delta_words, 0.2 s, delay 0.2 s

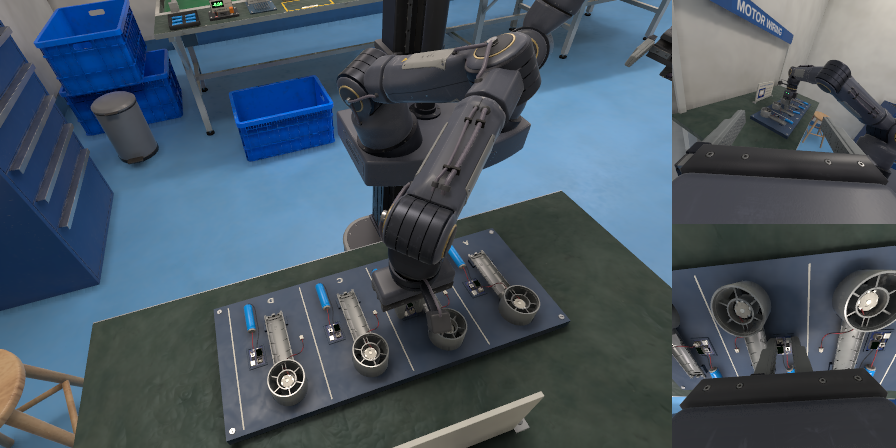R 87 558 333, 4 99 12, -95 7 -30, 21. L 552 329 633, -75 7 -65, -65 -21 73, 110. Base. Camera 575, -4 72 69, 100 6 0

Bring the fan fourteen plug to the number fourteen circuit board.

R down 2 away 1 tipnear 6 tipleft 1 close 2 L right 0 tipaway 0 B500500500
